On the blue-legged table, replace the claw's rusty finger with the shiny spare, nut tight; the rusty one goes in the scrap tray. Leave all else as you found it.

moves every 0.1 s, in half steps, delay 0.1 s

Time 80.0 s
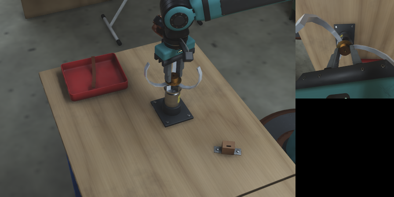C544 R517709490500600500415500447031

hold
R501498501500458500510
R501498501500416500508
R503498500500390500500
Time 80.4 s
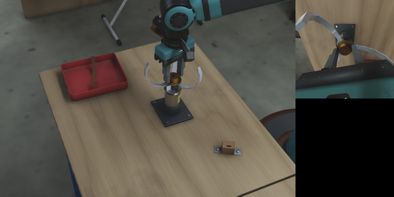C544 R517709490500600500430500428039

R501498499500386500500
R501496499499386501500
R501496501499386501500
R503496500500386500500
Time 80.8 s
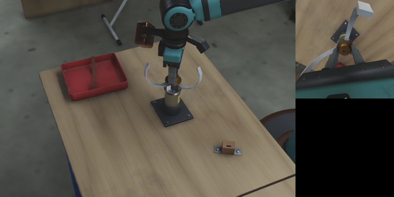C544 R517709490500600500498500400039

R503498500500392500500
R501498499500428500500
R501498501499474501461
R501498501499536501500
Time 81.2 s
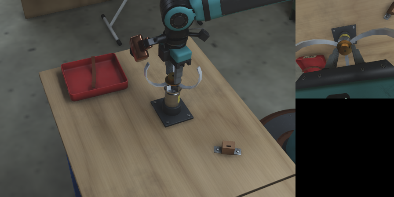C544 R517709490500600501546500411038

R501498501500582500500
R503498500500608500500
R503498500500614500500
R503498500500614500500
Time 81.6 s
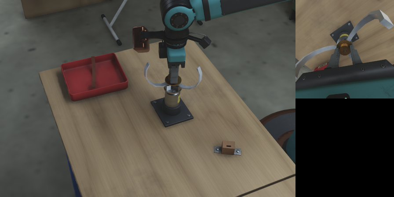C544 R517709490500600500497500400031

R503498500500614500500
R503498500500614500500
R503498500500606500500
R503498500500572500500
